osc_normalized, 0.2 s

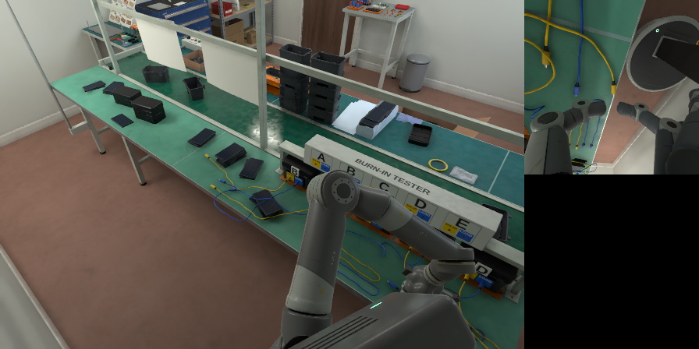R -36 -446 838, 23 7 -97, -18 98 3, 16, tips 0 -20 157, 30 124 157, 0 18 160, -30 125 157. Base. Camera -42 220 1868, 49 -55 -68, -76 -65 -3

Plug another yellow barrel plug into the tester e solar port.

[-0.011, 0.029, -0.013, 0.011, 0.003, 0.094, 0.79, 0.000, 0.000, 0.000, 0.000, 0.000, 0.000, 0.000, 0.000, 0.000, 0.000, 0.000, 0.000, 0.000, 0.000, 0.000]
